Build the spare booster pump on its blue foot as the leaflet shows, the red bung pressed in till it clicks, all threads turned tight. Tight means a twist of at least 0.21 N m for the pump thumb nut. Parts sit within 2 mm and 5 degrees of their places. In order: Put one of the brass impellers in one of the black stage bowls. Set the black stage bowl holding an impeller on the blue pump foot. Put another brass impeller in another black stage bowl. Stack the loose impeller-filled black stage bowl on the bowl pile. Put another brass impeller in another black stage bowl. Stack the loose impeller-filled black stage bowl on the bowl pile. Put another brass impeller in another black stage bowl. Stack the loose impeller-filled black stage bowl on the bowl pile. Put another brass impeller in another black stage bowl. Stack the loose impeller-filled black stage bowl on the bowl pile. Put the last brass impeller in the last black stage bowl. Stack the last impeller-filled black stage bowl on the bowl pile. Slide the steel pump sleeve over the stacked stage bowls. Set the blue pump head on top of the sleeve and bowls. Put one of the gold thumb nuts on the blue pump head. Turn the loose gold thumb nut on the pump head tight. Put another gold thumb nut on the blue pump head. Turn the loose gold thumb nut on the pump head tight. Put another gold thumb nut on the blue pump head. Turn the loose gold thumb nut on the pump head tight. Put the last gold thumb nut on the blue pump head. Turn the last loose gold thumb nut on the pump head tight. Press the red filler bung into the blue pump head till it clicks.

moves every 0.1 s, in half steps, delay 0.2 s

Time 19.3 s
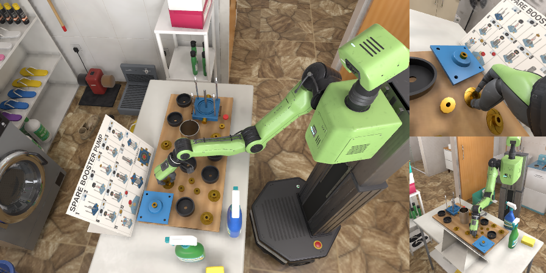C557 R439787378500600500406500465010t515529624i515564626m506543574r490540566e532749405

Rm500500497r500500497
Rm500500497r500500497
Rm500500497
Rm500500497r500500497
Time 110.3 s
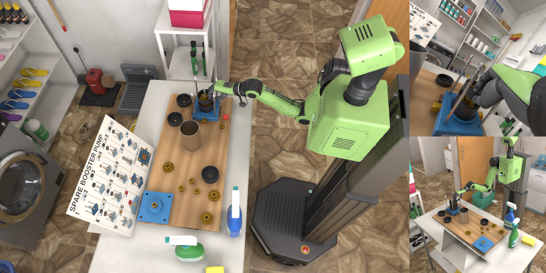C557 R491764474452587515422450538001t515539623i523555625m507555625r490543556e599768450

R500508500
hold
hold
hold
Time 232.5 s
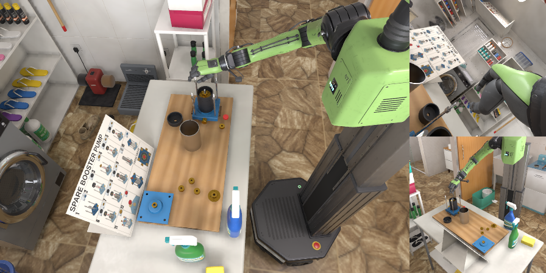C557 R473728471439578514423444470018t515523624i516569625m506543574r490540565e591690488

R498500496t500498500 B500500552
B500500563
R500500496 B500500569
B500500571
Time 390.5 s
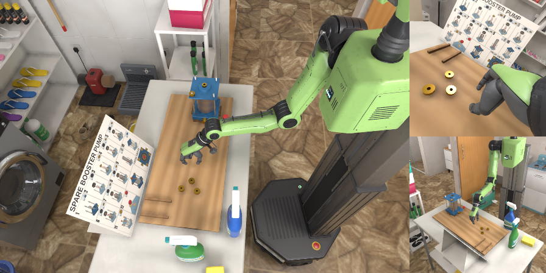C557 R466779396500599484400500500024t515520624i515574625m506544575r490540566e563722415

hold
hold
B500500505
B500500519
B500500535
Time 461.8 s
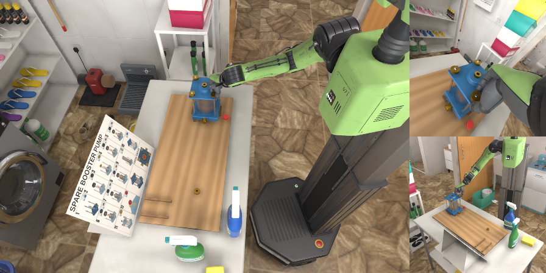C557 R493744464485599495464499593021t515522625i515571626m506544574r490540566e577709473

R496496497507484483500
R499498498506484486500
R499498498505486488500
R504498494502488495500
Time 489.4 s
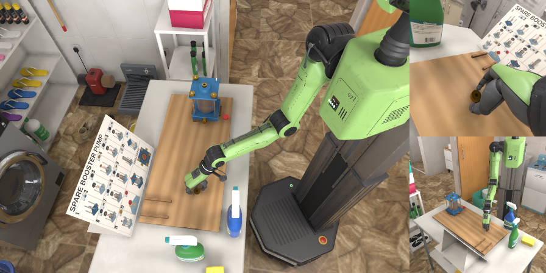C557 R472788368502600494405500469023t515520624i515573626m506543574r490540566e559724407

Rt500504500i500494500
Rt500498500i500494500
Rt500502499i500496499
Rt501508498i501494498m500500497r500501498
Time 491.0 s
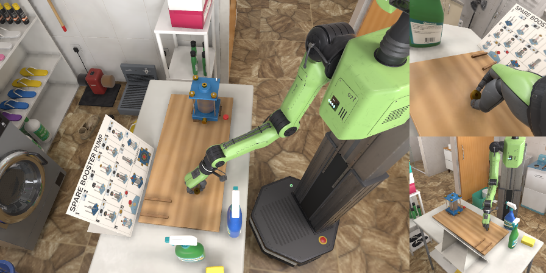C557 R472788368502600494405500469011t515529624i515566625m507544565r490541557e559724407

Rm500501499r500502499
hold
R500492500500502500500
R497476504
R491458518499506498500
R481448539501514497500
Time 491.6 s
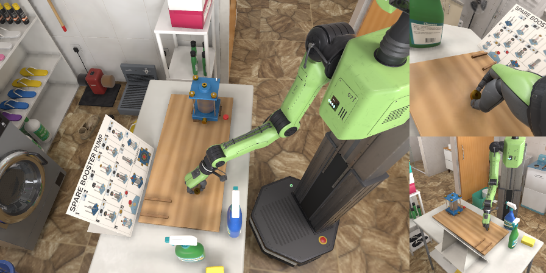C557 R472787368502600493405500469011t515529624i515566625m507545563r490543556e559724407

R475442557500520496500
R469438567503524496500
R471436571503526496500
R474436572501528497500
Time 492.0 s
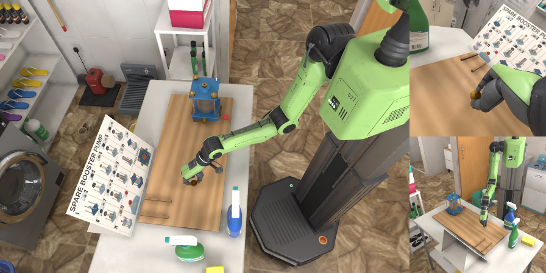C557 R468777375503600493402502478011t515529624i515566625m507545563r490543556e558724412

R478434572501528497500
R480432571502528499500
R482430570500530500500
R485428568500532500500
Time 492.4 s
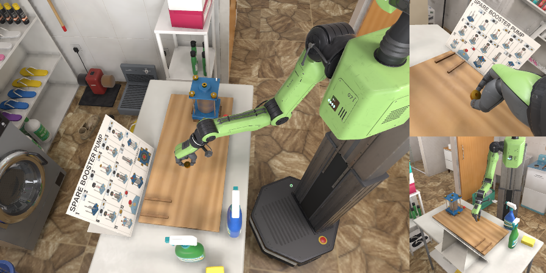C557 R463763390504600493400504498011t515529624i515566625m507545563r490543556e554723421

R490426568501532502500
R493424566502532504500
R498426562502530504500
R501430555500530504500
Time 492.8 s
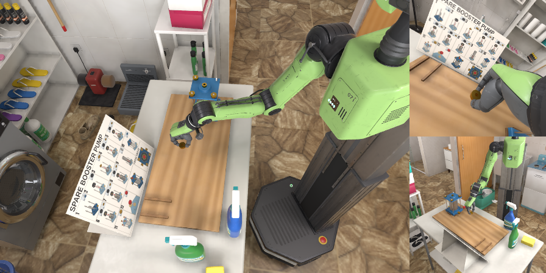C557 R459748405502600492402503522011t515529624i515566625m507545563r490543556e548720431

R505442545500524504500
R505458531502518504500
R503476519501510502500
R500490509
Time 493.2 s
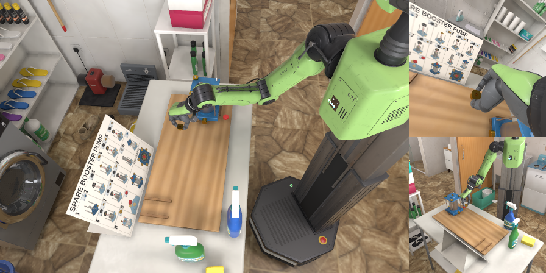C557 R459733416496600492409500542011t515529624i515566625m507545563r490543556e544716440

hold
hold
hold
B500500497
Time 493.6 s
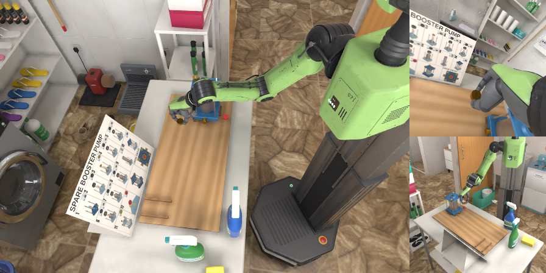C557 R459730419495600493411499546011t515529624i515566625m507545563r490543556e543715443

B500500487
B500500472
B500500458
B500500446
R504500503500502500500 B500500436
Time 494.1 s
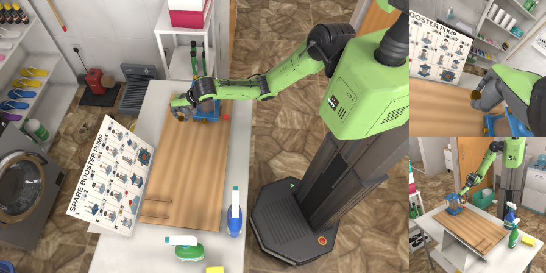C557 R461730424495600494413499549011t515529624i515566625m507545563r490543556e546715445

B500500430
B500500427
R500498500 B500500426
B500500429
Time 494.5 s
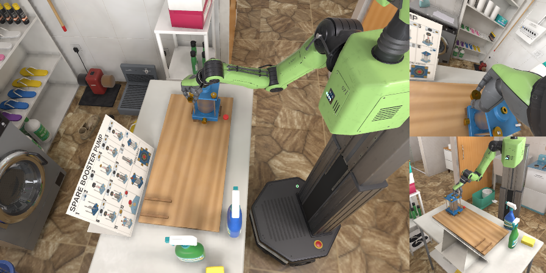C557 R471730451494600494424499565011t515529624i515566625m507545563r490543556e558715456

B500500435
B500500444
B500500455
R498500496 B500500469
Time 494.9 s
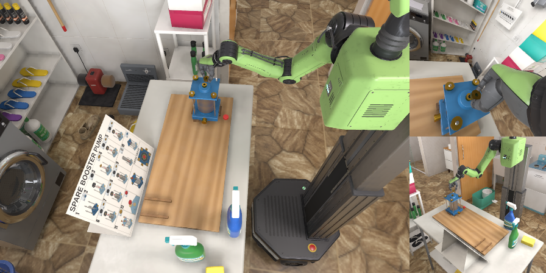C557 R488730479493600496439499579011t515529624i515566625m507545563r490543556e574714465

B500500483
R496498497
hold
hold
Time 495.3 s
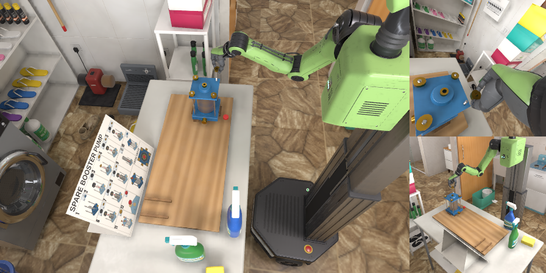C557 R499730490492600496447499585011t515529624i515566625m507545563r490543556e583715468

hold
hold
R499510498500498500500
R496522496500494500500
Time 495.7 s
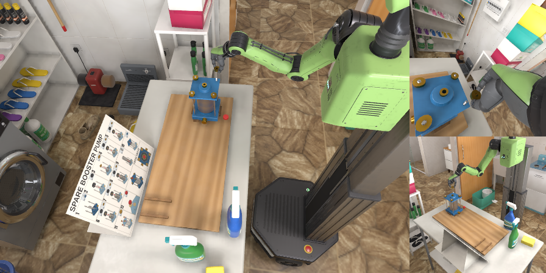C557 R498730490492600496447499585011t515529624i515566625m507545563r490543556e582715468

R495530494500492500500
R495530494500492500500
R498522496
R499512498500498500500
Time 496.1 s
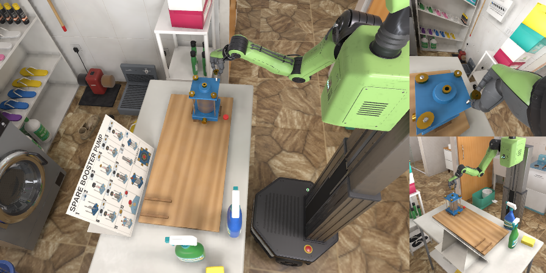C557 R497736489493600496443499582011t515529624i515566625m507545563r490543556e584716466

R499504498501498502500
hold
hold
hold
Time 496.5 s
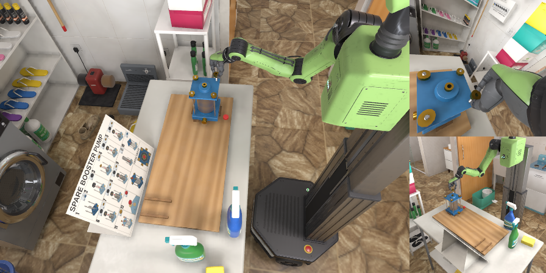C557 R497737489492600496442499582011t515529624i515566625m507545563r490543556e585716465

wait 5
R500504500499500498500
R502510499500498496500
R501512497
R501510497
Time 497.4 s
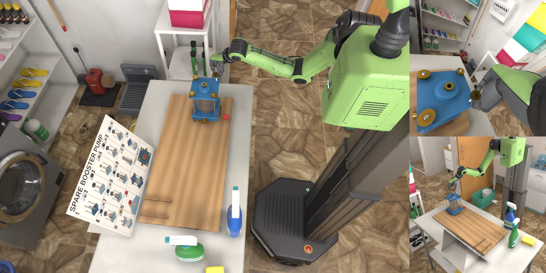C557 R497738489493600496442499581011t515529624i515566625m507545563r490543556e585716465

R500508500
R500506500500498500500
hold
R500502500500500500500
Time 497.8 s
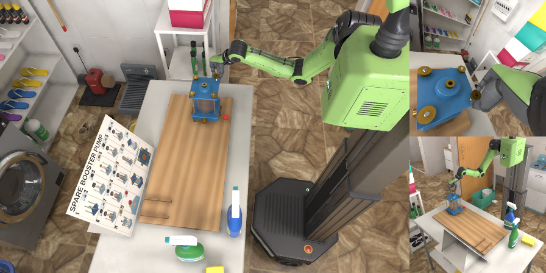C557 R497740489494600496441500581011t515529624i515566625m507545563r490543556e585717465

R500500500
hold
hold
R500508500
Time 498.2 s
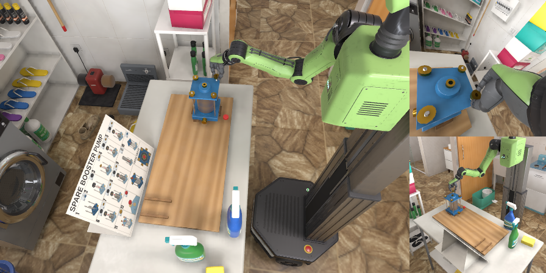C557 R497741489494600496441500581011t515529624i515566625m507545563r490543556e585717465

R500516500500498500500
R499514498
R500508500500498500500t500507498i501493498
R500504500t500502499i500498499
Rt500499500i500501500
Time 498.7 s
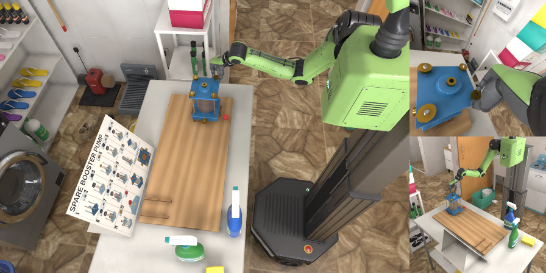C557 R497743489494600495440500580011t515529624i515566625m507545563r490543556e586717464

Rt500498500i500502500
Rt500497500i500503500
Rt500496500i500504500
Ri500503500m500500501
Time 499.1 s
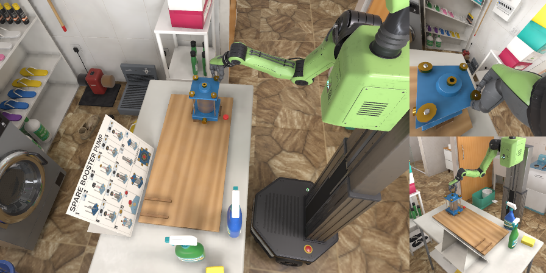C557 R497743489494600496440500580014t515527624i515568625m507545563r490543556e586717464

Rt500497500m500499505r500498504
Rm500499506r500499505
Rm500500506r500499505
Rm500500506r500499506
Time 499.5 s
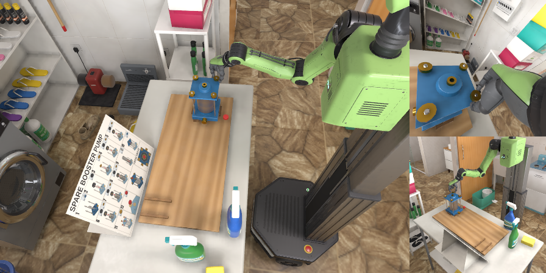C557 R497743489494600496440500580019t515524624i515571625m507544564r490543556e586717464

Rm500500505
Rm500499503r500499504
Rm500500502r500499502
R500500500502496499500
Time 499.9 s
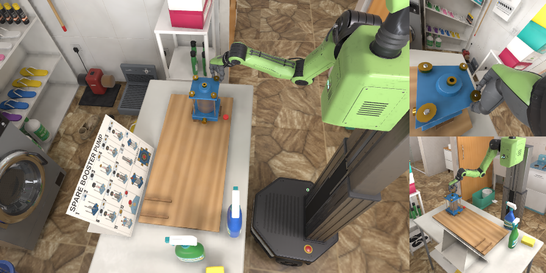C557 R497743489494600496440500580020t515523624i515571625m507544573r490541564e586717464

R499500498503494496500
R499500498504490494500
R497500499505488493500
R497500499506488495500
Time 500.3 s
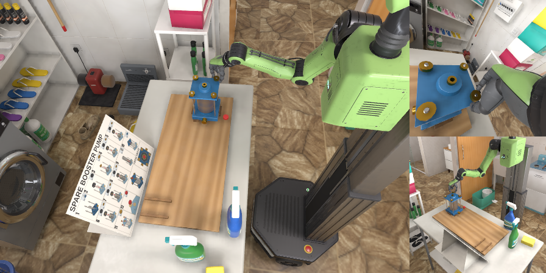C557 R497743489496600497438500578020t515523624i515571625m507543574r490540566e586717464

R497498499503492496500
R494500505502498499500
R489500510
R481500507500498500500
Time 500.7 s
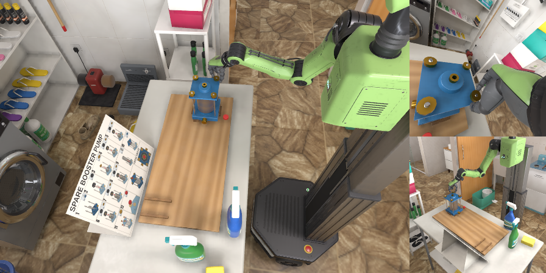C557 R497743489500600500432500573020t515523624i515571625m507544574r490540566e584717464

R474500502500496500500
R471500504500496500500t501504500
R473500509t501507500
R479500520500502500500t502510499
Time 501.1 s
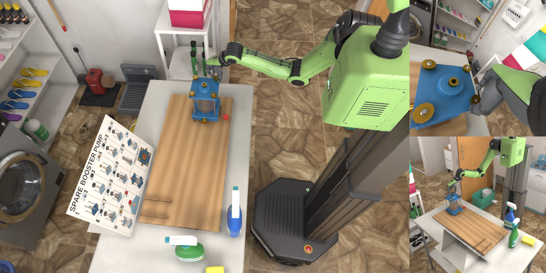C557 R494743490500600500431500572026t514517625i515571625m507544574r490540566e581716463

R487502527501506502500t500514499
R497502530501508502500t497516498
R511502530500510500500t494515498
R523502527502510499500t491512498
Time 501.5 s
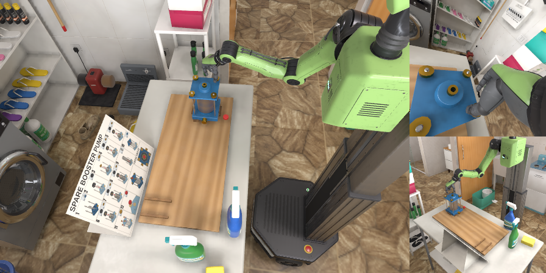C557 R489743493499600500432500574024t522518625i515571625m507544574r490540566e577715465

R530502516502508499500t489504499
R527500500500506500500t494498500
R521500489t498494501
R513500482500498500500t502493501
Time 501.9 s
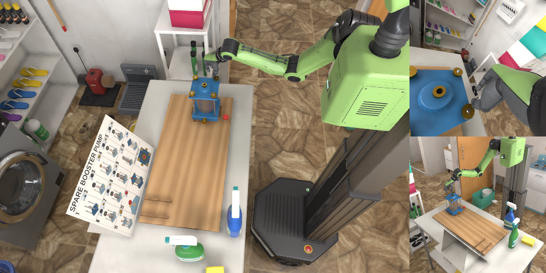C557 R494744498500600500438500578011t513531623i515571625m507544574r490540566e581715467

R509502478500494500500t504491502
R499502476500490500500t505492501
R489500474500488500500t506492502
R479498477500490500500t508494501
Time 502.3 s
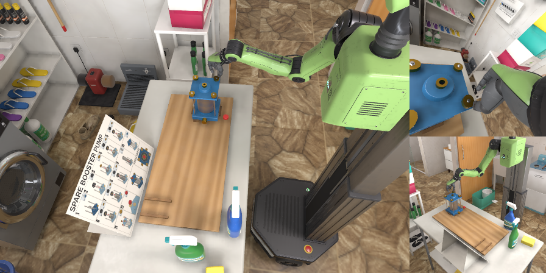C557 R497744494500600500436500577016t511526623i515571625m507544574r490540566e584716466

R471498483500492500500
R471500497500494500500t508502500
R472500507t506506500
R480500517500502500500t503508500
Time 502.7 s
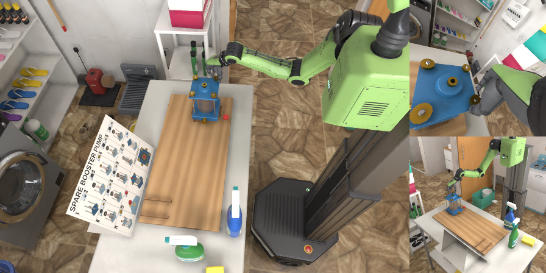C557 R494744490500600500431500572027t514515625i515571625m507544574r490540566e581716464

R488498524500506500500t500510499
R501500529500510500500t497511499
R510500529501510502500t495510499
R519502524500510500500t493508499
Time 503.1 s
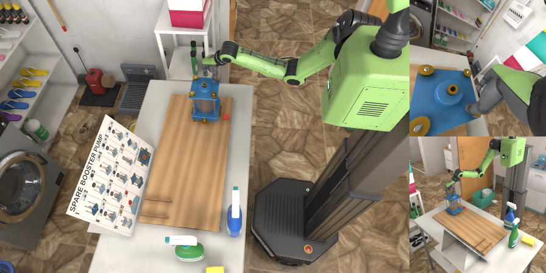C557 R490744492500600500431500573026t523516625i515571625m507544574r490540566e577715464

R529502517500510500500t491503499
R531504504t489498500
R528504493t488494501
R520502481501498497500t490490501
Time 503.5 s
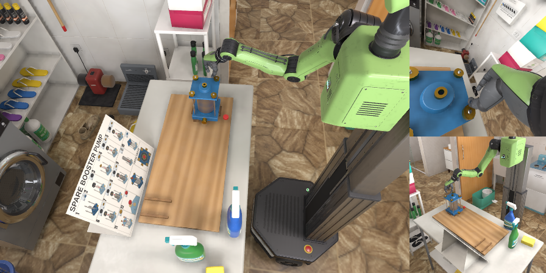C557 R492743497499600500437500578011t523531623i515571625m507544574r490540566e579714467

R510502475499494498500t493488502
R498502474500490500500t498489501
R488500477500488500500t501493501
R481500480500490500500t504495501
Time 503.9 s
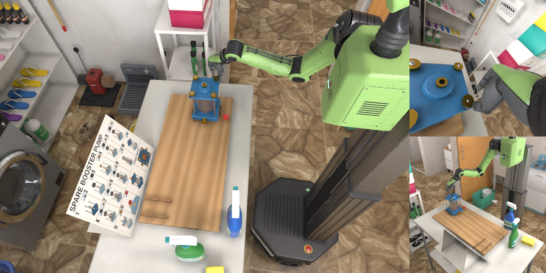C557 R497744494500600500437500577017t509525623i515571625m507544574r490540566e583716466

R476500488500492500500t505499501
R474500497500494500500t507502501
R474500506t508506500
R479500515501502502500t508510500
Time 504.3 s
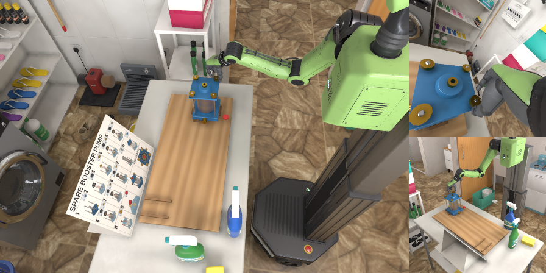C557 R494744491500600500431500572028t507515624i515571625m507544574r490540566e581716464

R486500525501506502500t506514499
R496500531500510500500t502517499
R507502532500510500500t498520498
R520502526500510500500t494516498
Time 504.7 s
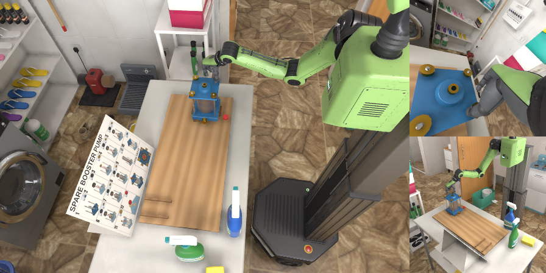C557 R490744492500600500431500573033t520510625i515571625m507544574r490540566e578715464

R530502519502510499500t490512498
R532502506t490503499
R528504493t491497500
R516500483500498500500t494494501
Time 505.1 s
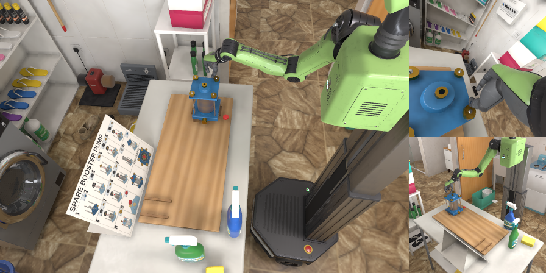C557 R492744497500600500437500578009t521533623i515571625m507544574r490540566e579714467

R506500477500494500500t496491502
R496500475500490500500t500491502
R492500475500490500500t503489502
R482500478500490500500t507490502
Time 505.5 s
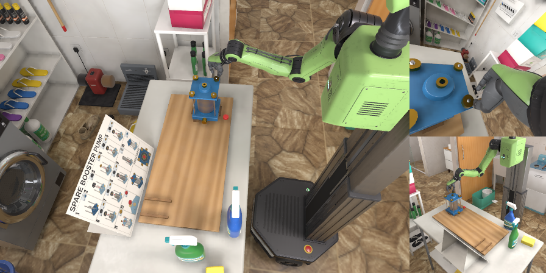C557 R496744495500600500436500577011t510532622i515571625m507544574r490540566e584716466

R474500484500490500500t510494501
R470500495t511498501
R471500506t510504500
R478500518500502500500t507508500
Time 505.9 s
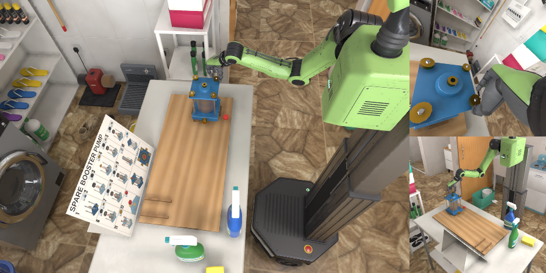C557 R494744490500600500430500572027t509516624i515571625m507544574r490540566e582717463

R487498527500506500500t503510499
R499498530501510502500t499512499
R510500529501510502500t496512499
R519502524500510500500t491510499
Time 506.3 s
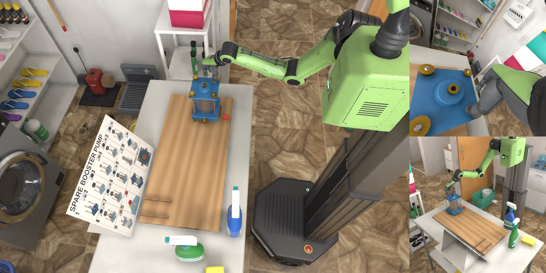C557 R490744492500600500431500572028t523514625i515571625m507544574r490540566e577715464

R527502518499510498500t489505499
R530504507t490499500
R529504494t489495501
R520502483500498500500t491491502
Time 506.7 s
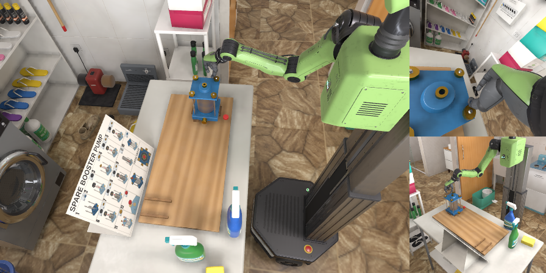C557 R492744497499600500437500578011t522531623i515571625m507544574r490540566e579714467

R511502474500494500500t494488502
R500502473500490500500t498488502
R489500474500488500500t502489502
R480500479500490500500t505493501
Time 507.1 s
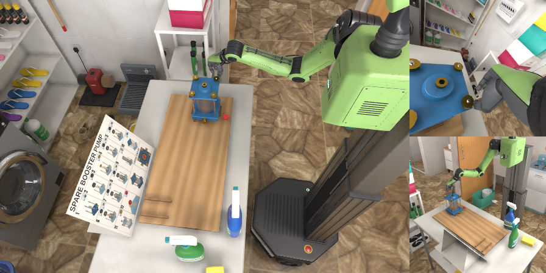C557 R496744495500600500436500577014t509529623i515571625m507544574r490540566e584716466

R476498488500492500500t506497501
R474498497500494500500t508500500
R479500504t508504500
R508500498500502500500t507509500
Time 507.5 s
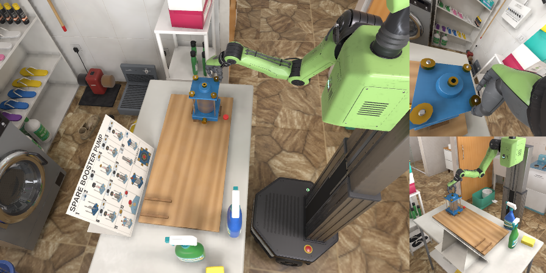C557 R494744490500600500431500572028t509515625i515571625m507544574r490540566e582717463

R537500488500504500500t505512499
R536500491t503511499
Rt499504499
Rt498500500
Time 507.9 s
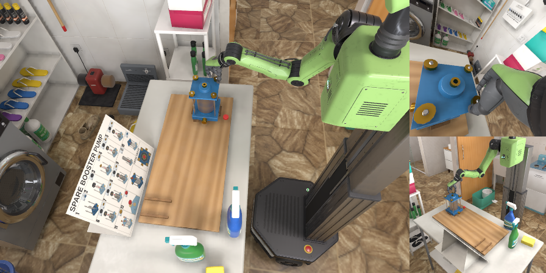C557 R495745489500600500431500572023t517519625i515571625m507544574r490540566e583717463

Rt497499500
hold
hold
R502500499504494498500
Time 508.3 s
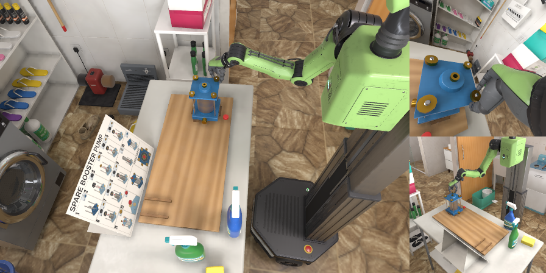C557 R497744489500600500431500572020t516523624i515571625m507544574r490540566e585717463

R499500498506488495500
R496500497509480491500
R496500496512474489500
R497500495514470488500
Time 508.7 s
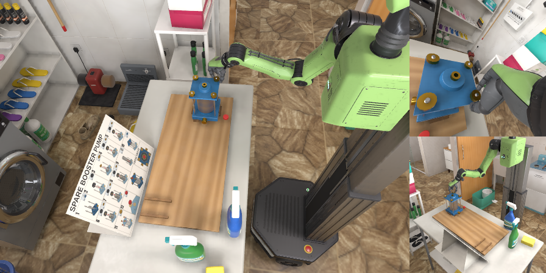C557 R497745489502600502428500569020t515523624i515571625m507544574r490540566e585717463

R497500495515470490500
R498500496516470492500
R500502496516470492500
R499502494516468492500
